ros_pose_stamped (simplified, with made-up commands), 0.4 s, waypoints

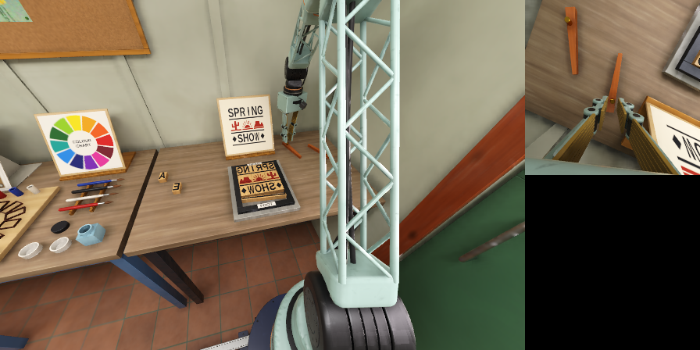R 738 -381 64, 0 0 -100, -2 100 0, 25. Base. Head -29 43. Camera 52 169 584, 64 -36 -68, -49 -87 0
pose: {position: {x: 0.7381, y: -0.3813, z: 0.0645}, orientation: {x: 0.010, y: -1.000, z: 0.002, w: 0.000}}
gripper: {position: 0.0249}
base: {forward: 0.0000, left: 0.0000, turn_left: 0.000}
head: {pan: -0.514, tilt: 0.750}

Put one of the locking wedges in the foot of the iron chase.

pose: {position: {x: 0.7369, y: -0.3819, z: 0.0475}, orientation: {x: 0.011, y: -1.000, z: 0.001, w: -0.001}}
base: {forward: 0.0000, left: 0.0001, turn_left: 0.000}
head: {pan: -0.512, tilt: 0.751}
